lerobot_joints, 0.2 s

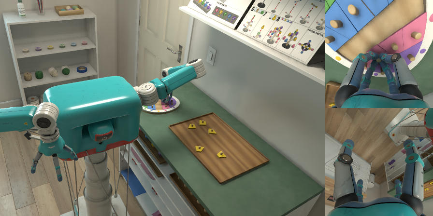R joints 115 78 -77 117 125 -98 -24, 341 -245 323, 0 0 -100, 0 100 0, 126, tips 0 -73 123, 72 0 123, 0 72 123, -72 0 123. L joints 93 108 117 107 80 58 -23, -234 565 41, -1 0 -100, -98 22 1, 6, tips 0 10 123, 10 0 122, 0 -10 123, -10 0 122. Torso joints 446. Base. Camera 1119 -318 1094, -69 44 -57, 48 87 9
{"right_j1.pos": 115.1, "right_j2.pos": 77.6, "right_j3.pos": -76.7, "right_j4.pos": 117.3, "right_j5.pos": 125.4, "right_j6.pos": -97.7, "right_j7.pos": -23.5, "right_grip.pos": 100, "right_thumb_x.pos": 0.0, "right_thumb_y.pos": -72.6, "right_thumb_z.pos": 123.2, "right_index_x.pos": 72.4, "right_index_y.pos": 0.0, "right_index_z.pos": 123.3, "right_middle_x.pos": 0.0, "right_middle_y.pos": 72.4, "right_middle_z.pos": 123.3, "right_ring_x.pos": -72.4, "right_ring_y.pos": 0.0, "right_ring_z.pos": 123.3, "left_j1.pos": 93.4, "left_j2.pos": 108.1, "left_j3.pos": 116.7, "left_j4.pos": 106.7, "left_j5.pos": 80.3, "left_j6.pos": 57.6, "left_j7.pos": -22.9, "left_grip.pos": 5, "left_thumb_x.pos": 0.0, "left_thumb_y.pos": 9.8, "left_thumb_z.pos": 122.8, "left_index_x.pos": 10.2, "left_index_y.pos": 0.0, "left_index_z.pos": 122.5, "left_middle_x.pos": 0.0, "left_middle_y.pos": -9.8, "left_middle_z.pos": 123.2, "left_ring_x.pos": -9.6, "left_ring_y.pos": 0.0, "left_ring_z.pos": 122.5, "t1.pos": 445.7, "forward.pos": 0.0, "left.pos": 0.0, "turn_left.pos": 0.0}

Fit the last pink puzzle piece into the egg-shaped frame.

{"right_j1.pos": 115.1, "right_j2.pos": 77.6, "right_j3.pos": -76.7, "right_j4.pos": 117.3, "right_j5.pos": 125.4, "right_j6.pos": -97.7, "right_j7.pos": -23.5, "right_grip.pos": 100, "right_thumb_x.pos": 0.0, "right_thumb_y.pos": -72.5, "right_thumb_z.pos": 123.2, "right_index_x.pos": 72.3, "right_index_y.pos": 0.0, "right_index_z.pos": 123.3, "right_middle_x.pos": 0.0, "right_middle_y.pos": 72.3, "right_middle_z.pos": 123.3, "right_ring_x.pos": -72.3, "right_ring_y.pos": 0.0, "right_ring_z.pos": 123.3, "left_j1.pos": 93.6, "left_j2.pos": 108.3, "left_j3.pos": 116.9, "left_j4.pos": 106.4, "left_j5.pos": 80.2, "left_j6.pos": 57.1, "left_j7.pos": -22.6, "left_grip.pos": 0, "left_thumb_x.pos": 0.0, "left_thumb_y.pos": -3.0, "left_thumb_z.pos": 115.0, "left_index_x.pos": -6.6, "left_index_y.pos": 0.0, "left_index_z.pos": 112.7, "left_middle_x.pos": 0.0, "left_middle_y.pos": 8.3, "left_middle_z.pos": 112.1, "left_ring_x.pos": 6.4, "left_ring_y.pos": 1.0, "left_ring_z.pos": 112.5, "t1.pos": 445.7, "forward.pos": 0.0, "left.pos": 0.0, "turn_left.pos": 0.0}
